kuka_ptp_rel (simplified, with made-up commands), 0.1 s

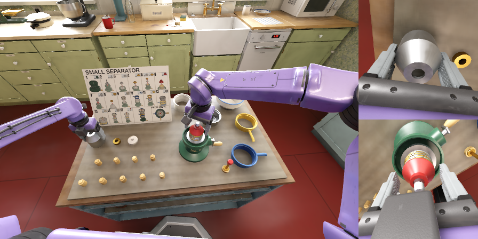R joints 123 20 60 97 96 84 -120, 479 -46 181, 0 0 -100, -36 -93 0, 75. L joints 110 74 54 96 -61 -86 -127, 484 444 56, 0 0 -100, 16 -99 0, 73. Torso joints 660. Base. Camera 129 5 642, 65 4 -76, 6 -100 0

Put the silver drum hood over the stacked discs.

R: PTP_REL {A1 1.91, A2 1.36, A3 0.22, A4 0.09, A5 0.44, A6 2.28, A7 -2.14}
L: PTP_REL {A1 1.68, A2 -0.98, A3 0.17, A4 1.99, A5 1.41, A6 -1.87, A7 3.47}
L: GRIP(62.6)
